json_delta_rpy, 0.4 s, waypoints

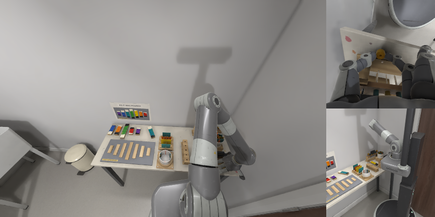R 271 -360 30, 12 0 -99, -1 100 0, 23, tips 0 -24 175, 30 110 169, 0 22 177, -30 113 166. Base. Camera 23 145 923, 73 -10 -67, -13 -99 0

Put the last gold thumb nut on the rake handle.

{"arm": {"position": {"x": -12.3, "y": 0.8, "z": 41.0}, "rotation": {"roll": -0.2, "pitch": -0.4, "yaw": 26.1}, "grip": 0.05, "thumb": {"thumb_x": 0.0, "thumb_y": 6.6, "thumb_z": -2.0}, "index": {"index_x": 0.0, "index_y": -1.4, "index_z": 1.1}, "middle": {"middle_x": 0.0, "middle_y": -9.3, "middle_z": -3.0}, "ring": {"ring_x": 0.0, "ring_y": -13.3, "ring_z": 8.3}}}
